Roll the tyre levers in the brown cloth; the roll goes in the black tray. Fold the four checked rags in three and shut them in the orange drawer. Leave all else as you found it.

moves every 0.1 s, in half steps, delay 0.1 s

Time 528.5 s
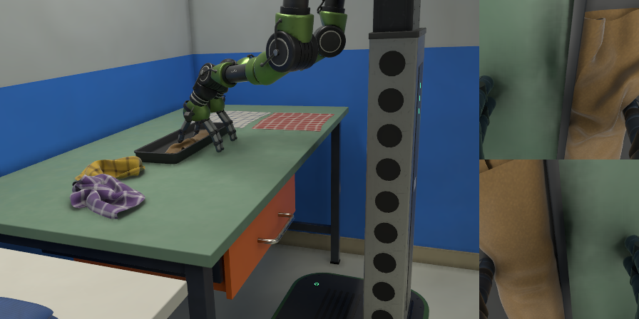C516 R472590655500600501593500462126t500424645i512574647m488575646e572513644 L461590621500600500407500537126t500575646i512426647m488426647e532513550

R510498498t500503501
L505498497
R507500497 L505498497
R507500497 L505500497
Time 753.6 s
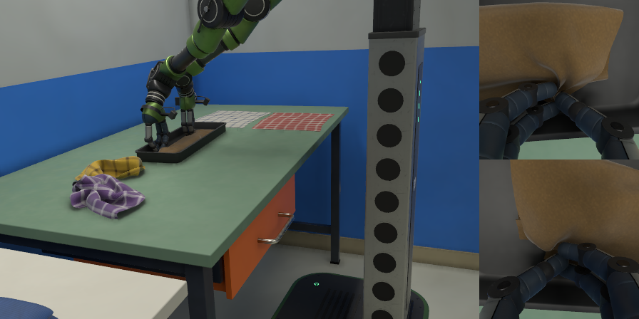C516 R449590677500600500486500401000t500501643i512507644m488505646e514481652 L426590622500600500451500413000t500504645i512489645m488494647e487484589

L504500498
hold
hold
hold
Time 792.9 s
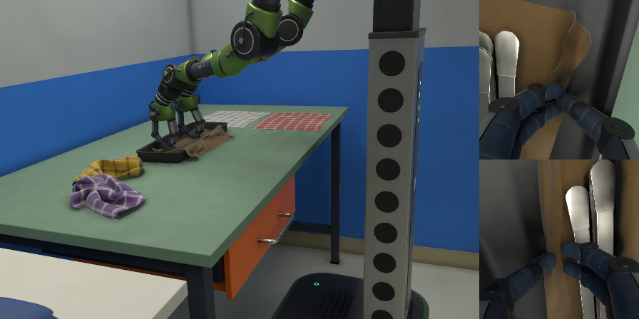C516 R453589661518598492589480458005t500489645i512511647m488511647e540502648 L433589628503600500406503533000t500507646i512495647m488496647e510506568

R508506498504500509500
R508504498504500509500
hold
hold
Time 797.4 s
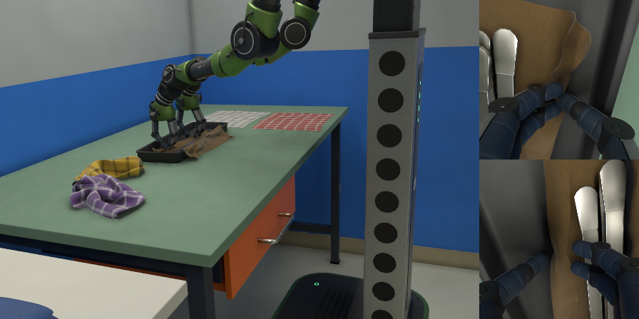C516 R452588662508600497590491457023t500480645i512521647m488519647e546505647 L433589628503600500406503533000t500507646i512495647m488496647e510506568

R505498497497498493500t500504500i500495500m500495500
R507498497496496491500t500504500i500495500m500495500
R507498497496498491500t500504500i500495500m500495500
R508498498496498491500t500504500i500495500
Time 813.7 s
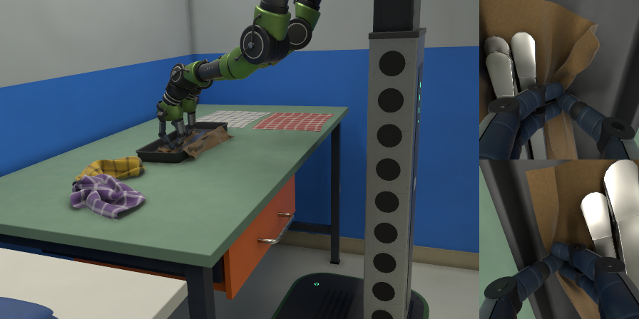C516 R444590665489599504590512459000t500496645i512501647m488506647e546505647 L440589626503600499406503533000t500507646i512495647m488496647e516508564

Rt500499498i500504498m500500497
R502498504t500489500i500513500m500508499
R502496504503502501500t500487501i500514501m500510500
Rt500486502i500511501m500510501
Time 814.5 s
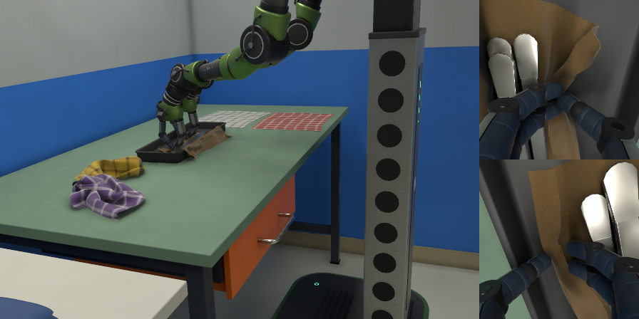C516 R444589666488599505590513459017t500482645i512516647m488516647e547506647 L440589625503600499406503533000t500507646i512495647m488496647e516508564

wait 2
Rt500497501
hold
Rt500498502
R498492501499500498500
R498486501497500495500t500499501
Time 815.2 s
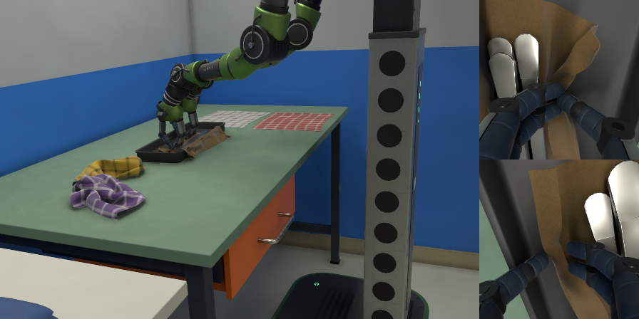C516 R444589666488599505590513459018t500481646i512516647m488516647e547506647 L440589625503600499406503533000t500507646i512495647m488496647e516508564

R500480500497500493500
R502478499496500491500
R504482498t500502499
Rt500503499
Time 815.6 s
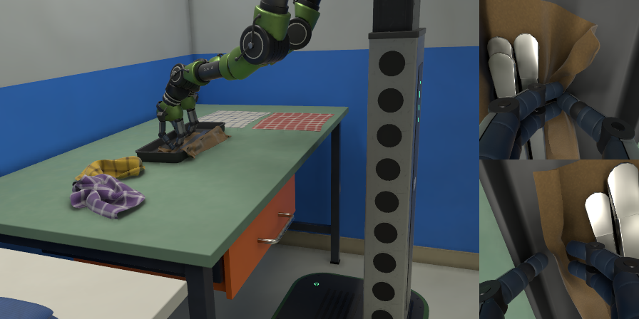C516 R444587666492600504590509458019t500480646i512516647m488516647e546505647 L440589626503600499406503533000t500507646i512495647m488496647e516508564

hold
hold
Rt500501500i500499500m500499500
R505500497498498496500t500505500i500495500m500495500
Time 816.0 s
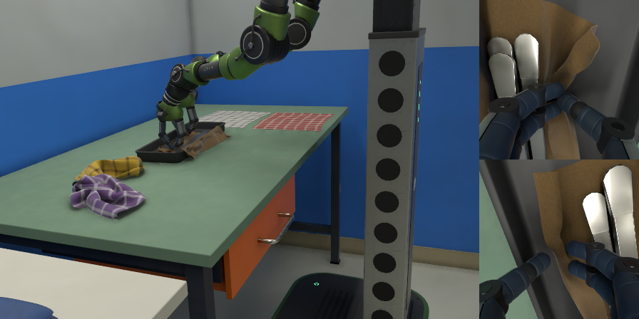C516 R444586666493600503591507458016t500482646i512516647m488516647e546505647 L440589625503600499406503533000t500507646i512495647m488496647e516508564

R507500497498498492500t500505500
R509500496497498488500t500504499i500497499m500497499
R509500496495500489500t500502500i500498500m500498500
R509500496495500489500t500504498i500497499m500496499
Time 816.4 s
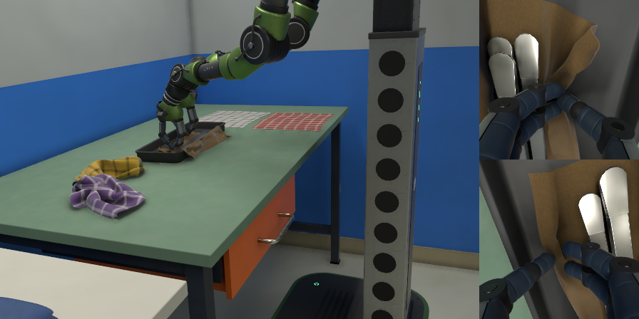C516 R445586665498600502591503459007t500487645i512512646m488512646e545505648 L440589625503600499406503533000t500507646i512495647m488496647e516508564

R509500496495500489500t500499500i500501500m500501500
R509500496t500500501i500500501m500501500
Rt500499501i500500501m500501501
hold
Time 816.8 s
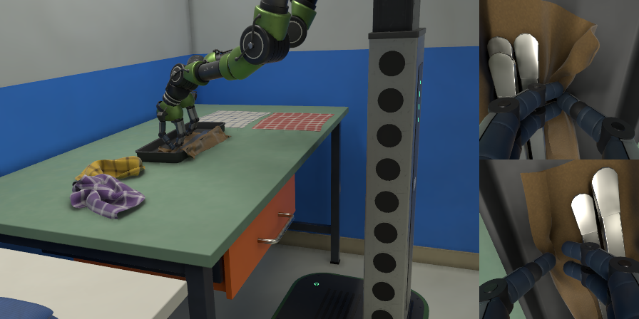C516 R446586665503600499591497459006t500488645i512511647m488511646e543504648 L440589625503600499406503533000t500507646i512495647m488496647e516508564

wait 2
R502502499498500496500
R504506498497500493500
R505510497495500489500
R505510497495500489500
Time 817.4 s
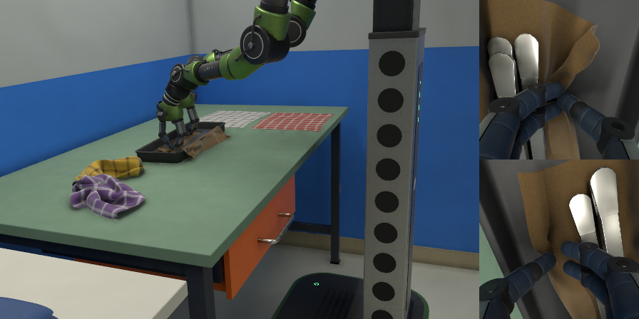C516 R447587664505600498591495459006t500488645i512511647m488511647e542503648 L440589625503600499406503533000t500507646i512495647m488496647e516508564

R505508497496500491500
R504502498
hold
hold
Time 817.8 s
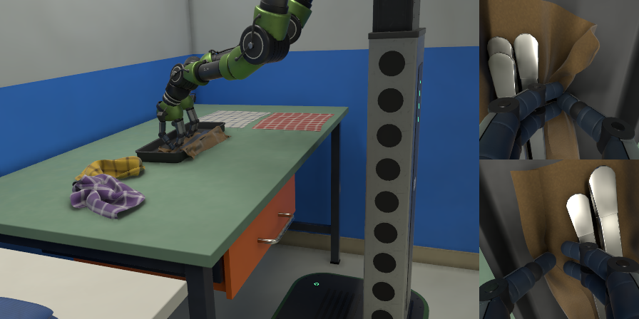C516 R447588664510599496591489459006t500488645i512511647m488511647e538501649 L440589625503600499406503533000t500507646i512495647m488496647e516508564

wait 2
R502502499
R502504499
R502506499
R502504499
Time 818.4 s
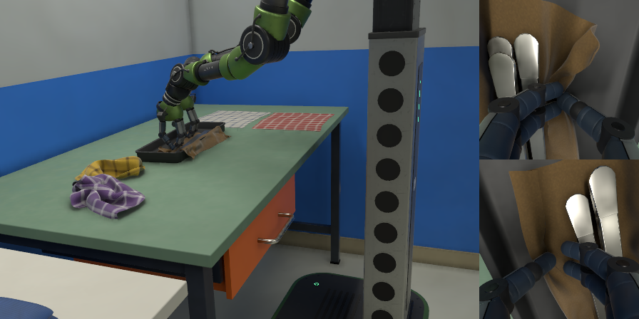C516 R447589664510599496591489459006t500488645i512511647m488511647e538501649 L440589625503600499406503533000t500507646i512495647m488496647e516508564

R502506499
hold
R502504499
hold
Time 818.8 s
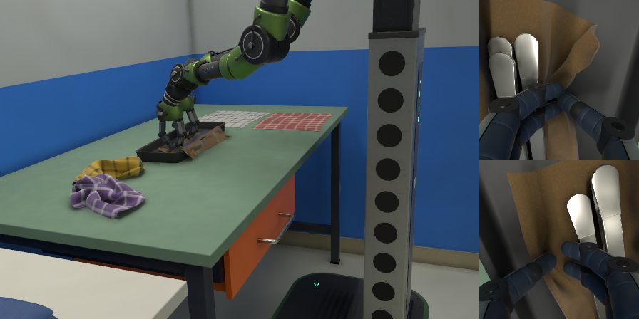C516 R447590664510599496591489459005t500489645i512511647m488511647e538501649 L440589625503600499406503533000t500507646i512495647m488496647e516508564

Rt500498501
hold
hold
R502498499
hold
Rt500497502
hold
Rt500497501
hold
hold
Rt500497501
R502502499
R504504498
R504506498
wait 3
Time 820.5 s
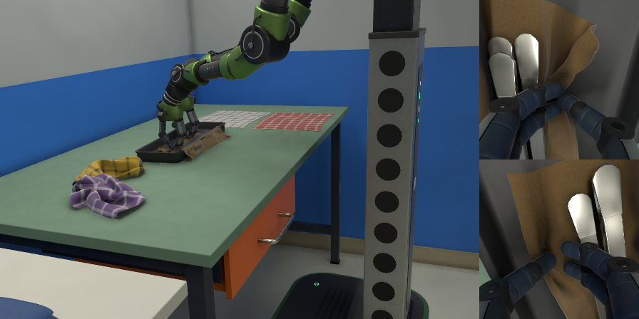C516 R447590664510599496591489459005t500489645i512511647m488511647e538501649 L440589625503600499406503533000t500507646i512495647m488496647e516508564

hold
Rt500496502
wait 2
Rt500495502
R506506499t500487501i500508499m500508499
R507506497500500500500t500480501i500512500m500512500
R511506495501498502500t500478501i500511500
R513506494t500480501i500508500m500506500
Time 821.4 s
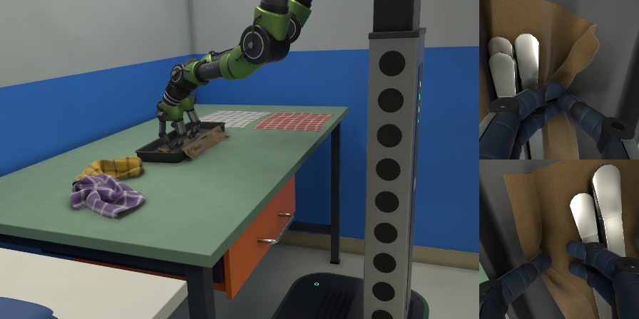C516 R447590664510599496591490459020t500481645i512517646m488519647e538501649 L440589625503600499406503533000t500507646i512495647m488496647e516508564

R514506493501500502500i500507501
R513506494501500502500t500488501i500507501
R513506494i500507501
R513508494501500502500t500494502i500507501
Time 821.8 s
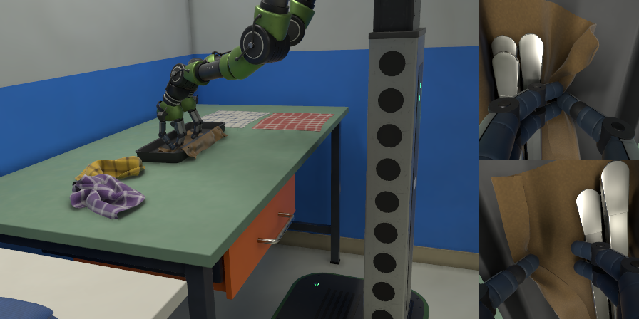C516 R449590663508600497591492460034t500470644i512521646m488522647e541503648 L440589625503600499406503533000t500507646i512496647m488496647e516508564

R513506494t500496502
Rt500498502i500507502
R509508496t500500502i500507502
Rt500502501i500507502
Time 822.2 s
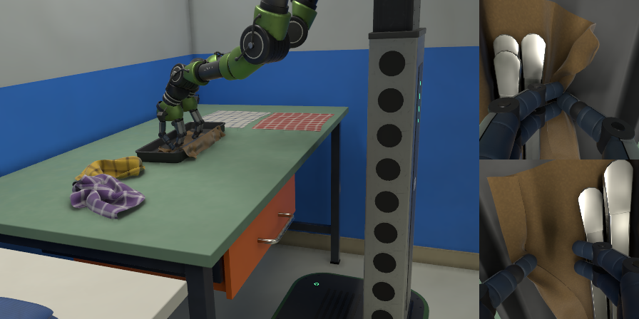C516 R449589663506600498591493460036t500469646i512522646m488523647e543504648 L440589625503600499406503533000t500507646i512496647m488496647e516508564

Rt500503501i500507502
Rt500503501i500507502
Rt500504501
Rt500504500
hold
Rt500503499
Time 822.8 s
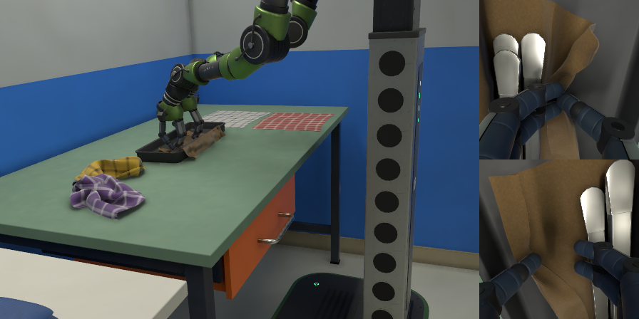C516 R449589663506600498591493460032t500474647i512524647m488523647e543504648 L440589625503600499406503533000t500507646i512496647m488496647e516508564

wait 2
Ri500506502
hold
R502498499500500500500
R504496500
R507494501
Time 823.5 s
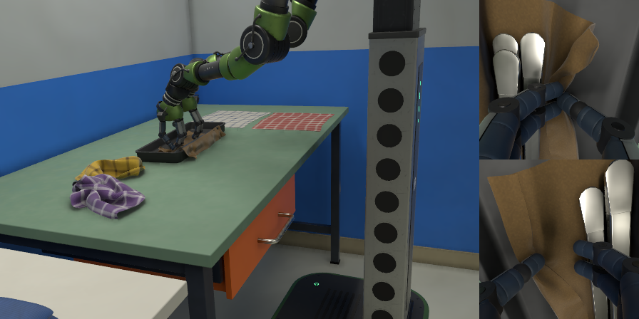C516 R449589662507600498591492460029t500476646i512523647m488523647e543504648 L440589625503600499406503533000t500507646i512495647m488496647e516508564

R509488500
R506482499t500499500
R504484500
R502490499i500503500
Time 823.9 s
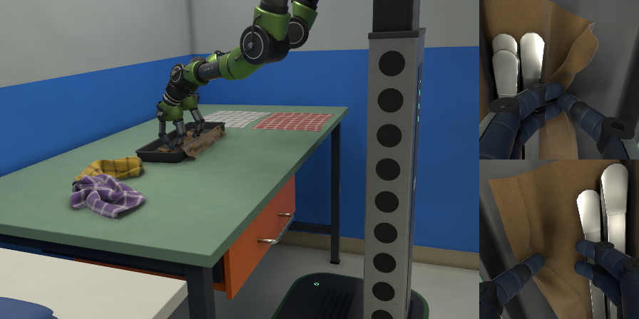C516 R450588663507600498591492460031t500476646i512526648m488523647e544504648 L440589625503600499406503533000t500507646i512495647m488496647e516508564

Ri500497499
Ri500495499
Ri500495499
hold
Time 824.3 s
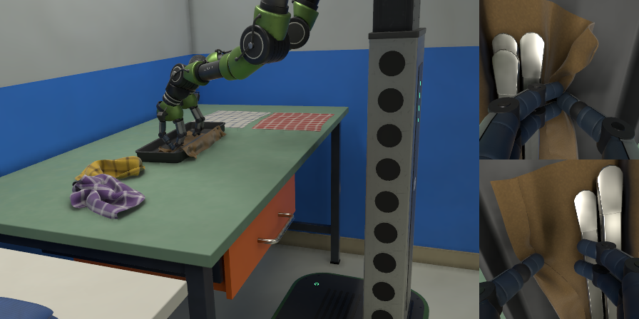C516 R450587663507600498591492460031t500476646i512526647m488523647e545504648 L440589625503600499406503533000t500507646i512495647m488496647e516508564

R501498502501500502500t500505500i500493499m500495500 L502498499
R498498505503500507500
R494498511506500517500t500506500i500494500m500495500 L500496500
R491498518511500528500t500506500i500495500m500495500
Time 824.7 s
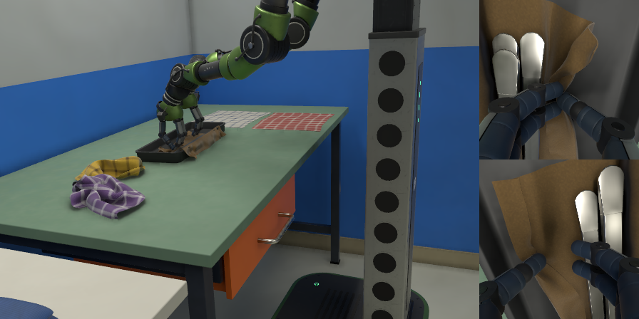C516 R450587663506600498591494460023t500479646i512520647m488519647e545505648 L440589625503600499406503533000t500507646i512495647m488496647e516508564

R490496520514502535500t500502500i500499500m500499500 L500494500
R489496523518502538500t500507498i500495499m500495499 L500494500
R487496524518502538500t500502499i500498499m500499499 L498494501
R485498525519500540500t500506498i500495499m500495499
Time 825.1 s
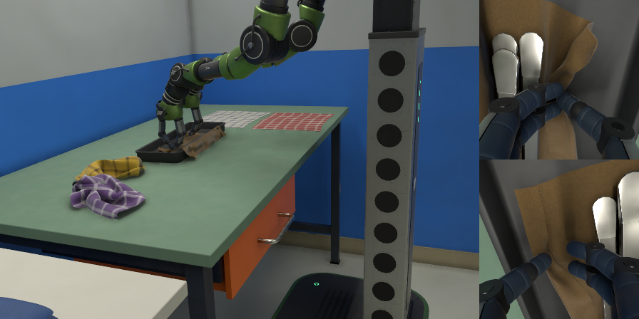C516 R448586666489599505591512459014t500484645i512516646m488516646e552507647 L439589626503600499406503533000t500507646i512495647m488496647e516508564

R486498522515500537500t500499500i500500501m500500501 L498496501
R491500518513500532500t500503499i500498499m500498499 L500496500
R494498511508500523500t500497502i500501501m500501501 L500496500
R498498505t500497501
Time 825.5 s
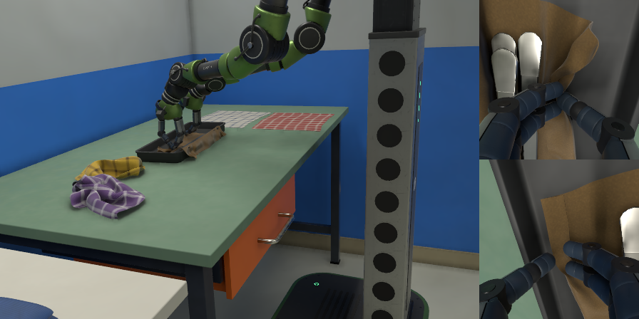C516 R444586670469594514586534461008t500487644i512513646m488513646e557509646 L439588626503600499406503533000t500507646i512495647m488496647e515508564

Rt500497501
R500498500502500504500
hold
hold
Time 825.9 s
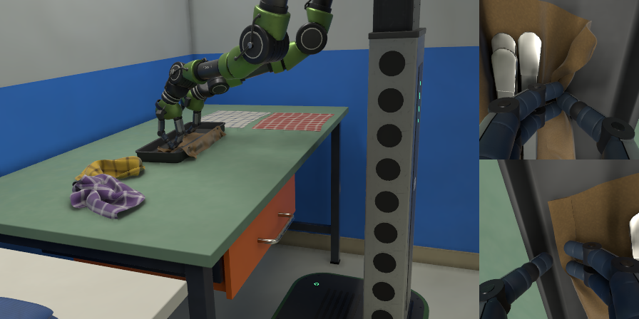C516 R444586671464592516584539462012t500485645i512514647m488514647e559510646 L439588626503600499406503533000t500507646i512495647m488496647e515508564

L502498499
hold
hold
R502500499
R502504499
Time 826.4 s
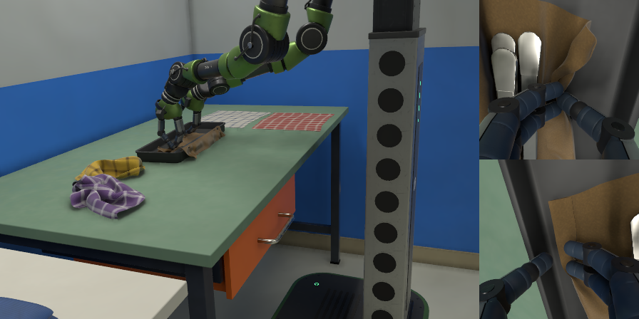C516 R444586671464592516584540462012t500485645i512514647m488514647e559510646 L439588626503600499406503533000t500507646i512495647m488496647e515508564

R502506499
R502508499
R502508499
R502508499
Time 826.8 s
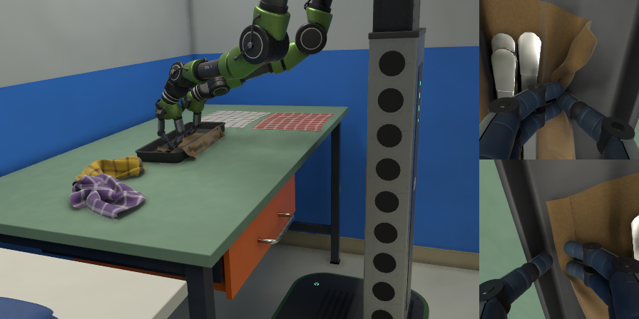C516 R444587671464592516584540462012t500485645i512514647m488514647e558510646 L439588626503600499406503533000t500507646i512495647m488496647e515508564

R502508499
R502508499
R502510499
R502508499
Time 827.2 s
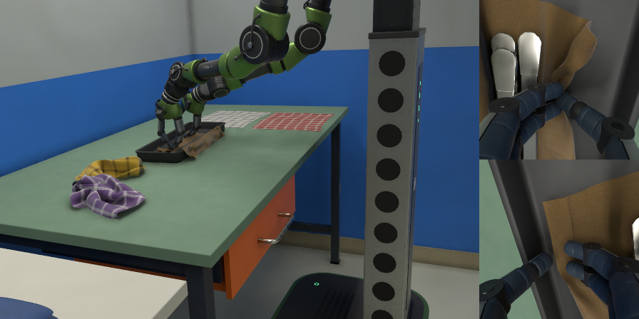C516 R444589671464592516584540462011t500485645i512513647m488514647e557509646 L439588626503600499406503533000t500507646i512495647m488496647e515508564

Ri500501500m500501500
R502498499
Ri500503501m500503501
Ri500504501
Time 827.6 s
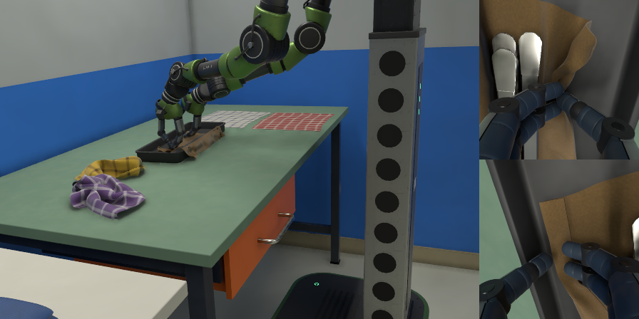C516 R444589671464592516583540462010t500485645i512512646m488512646e557509646 L439588626503600499406503533000t500507646i512495647m488496647e515508564

Ri500504501m500503501
Rm500503501
hold
Ri500503501m500503501
R504498500499500498500i500503501
R506500499498500496500
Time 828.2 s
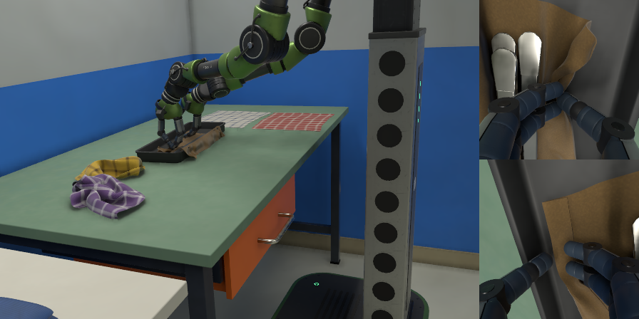C516 R444589671464592516584540462012t500485645i512514646m488514646e557509646 L439588626503600499406503533000t500507646i512495647m488496647e515508564

R508502498498500492500
R511502495497500488500i500503501
R513502494493500481500
R511504495489500476500
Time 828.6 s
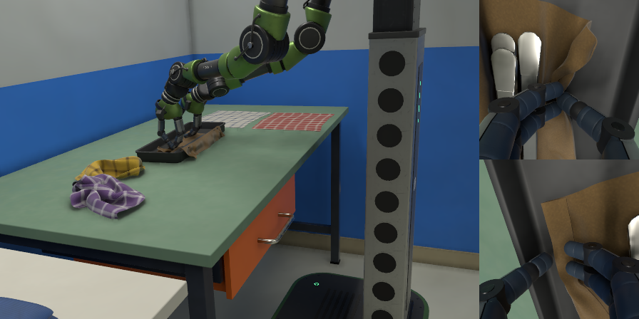C516 R445589671467593515585536462012t500485645i512514646m488514646e557509646 L439588626503600499406503533000t500507646i512495647m488496647e515508564

R510506498487500473500
R507504497486498469500
R509504496486498471500i500504502m500503502
R507504497488498475500m500504502
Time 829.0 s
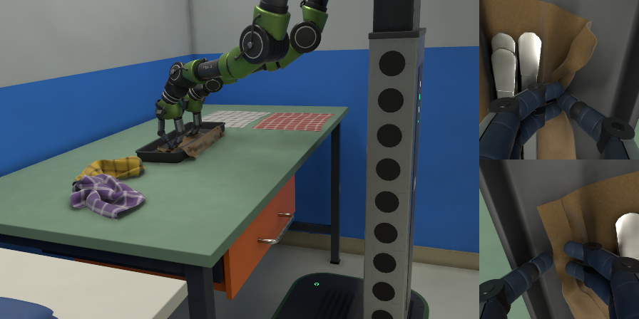C516 R446589670480598509589522460011t500485645i512513646m488513646e553508647 L439588626503600499406503533000t500507646i512495647m488496647e515508564

R507504497491500482500
Rm500505502
R505504497497500495500
hold
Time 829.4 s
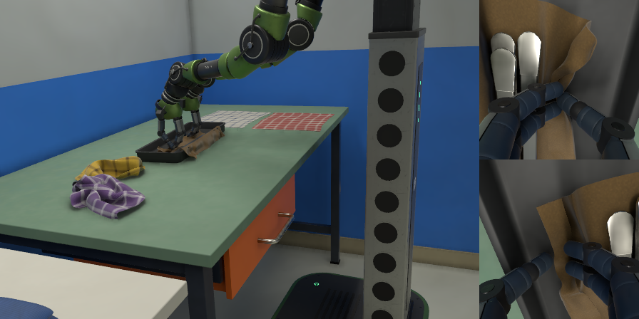C516 R447590670491600504591510459011t500485645i512513646m488513646e548506648 L439588626503600499406503533000t500507646i512495647m488496647e515508564

Ri500505502
hold
Rm500505502
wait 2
L498498501
L495498503501500502500
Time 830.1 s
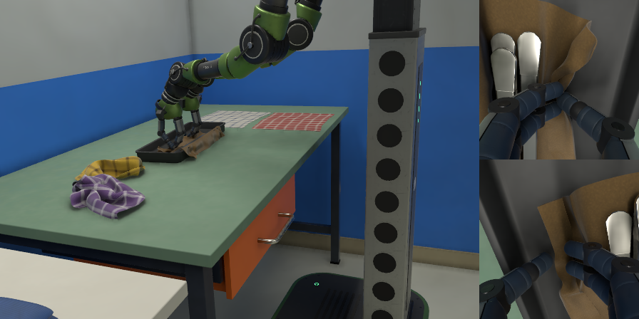C516 R447590670492600503591509459012t500485645i512514647m488514647e548506649 L439588626503600499406503533000t500507646i512495647m488496647e515508564

L491498504
L487498506502500504500
Rm500505501 L483498506
L483498506502500504500
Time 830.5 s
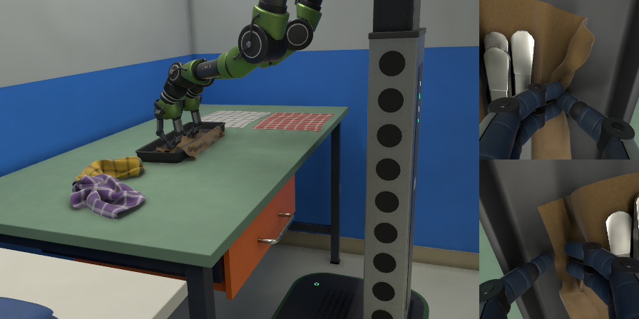C516 R447590670492600503591509459012t500485645i512514647m488514647e548506649 L437588627502600499406502533000t500507646i512495647m488496647e514508565

L486498507
L489500505
L495500503501500502500
hold
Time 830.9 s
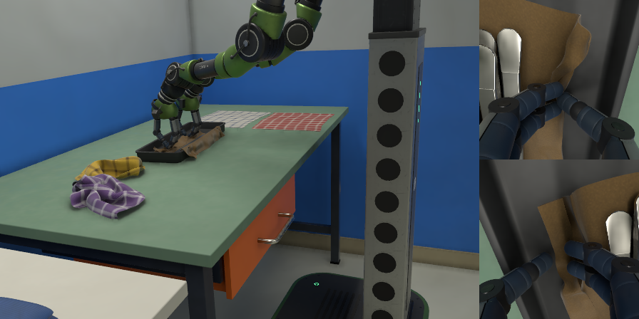C516 R447590670492600503591509459012t500485645i512514647m488515647e548506649 L435588628500600500406500533000t500507646i512495647m488496647e513507566

L500498500
Rm500503501
hold
hold
hold
Ri500505501m500502501
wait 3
R503504501497500495500
R503504501497500488500
